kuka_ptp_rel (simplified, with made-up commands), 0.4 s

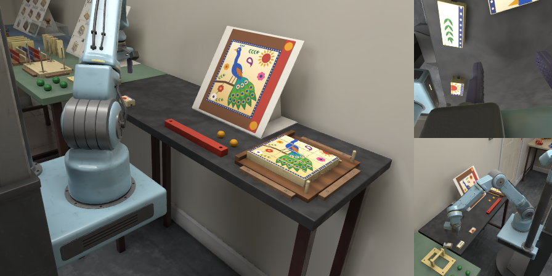R joints -46 36 13 90 -27 64 -68, 381 449 69, 0 -1 -100, 92 38 -1, 64. Torso joints 424. Base. Camera -249 -681 443, 63 64 -45, 73 -68 4

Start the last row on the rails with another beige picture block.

PTP_REL {A1 -4.39, A2 7.06, A3 0.20, A4 -10.52, A5 -2.80, A6 4.66, A7 -0.59}
